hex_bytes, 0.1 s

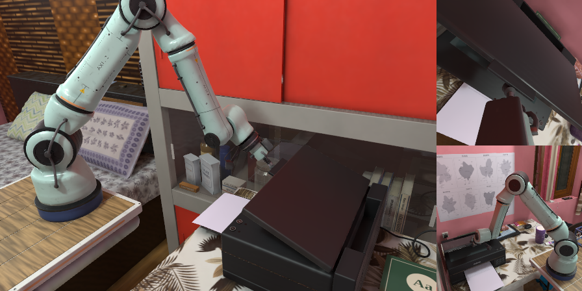R 147 470 846, 65 73 -22, 22 -45 -86, 40. Camera 718, -2 41 91, 100 5 0

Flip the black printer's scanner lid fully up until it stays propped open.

8B18CB7B77DE830805000
